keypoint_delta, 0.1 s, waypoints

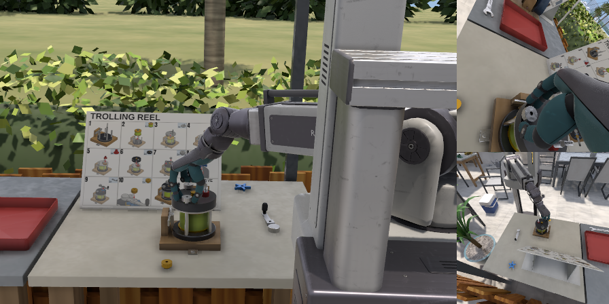R -90 482 1204, 2 100 1, -88 1 47, 32, tips 15 24 122, 24 71 123, 6 71 122, -9 32 78, -18 32 70. Base. Camera 621, 1 29 96, 100 -3 0

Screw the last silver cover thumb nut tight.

R501500500496501522496500476t500505500i500496500m500496500r500499499l500500499 B500500500
